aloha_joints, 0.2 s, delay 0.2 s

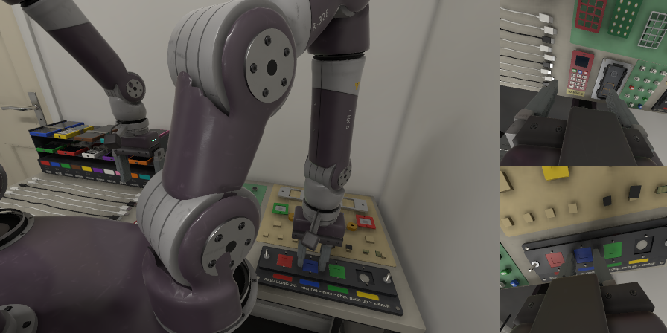R joints 36 18 25 129 3 7 -37, 267 -338 31, 1 0 -100, -3 -100 0, 35. L joints -20 3 20 121 0 36 19, 332 92 143, 0 0 -100, 0 -100 0, 94. Torso joints 655. Base. Camera -128 -286 438, 88 19 -44, 22 -98 1
[-0.340, 0.052, 0.352, 2.118, 0.000, 0.621, 0.340, 1.00, 0.631, 0.313, 0.445, 2.255, 0.048, 0.122, -0.651, 0.37, 0.655, 0.000, 0.000, 0.000]

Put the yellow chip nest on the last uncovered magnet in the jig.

[-0.341, 0.052, 0.352, 2.118, 0.000, 0.621, 0.340, 1.00, 0.580, 0.294, 0.398, 2.219, 0.029, 0.226, -0.818, 0.39, 0.655, 0.000, 0.000, 0.000]
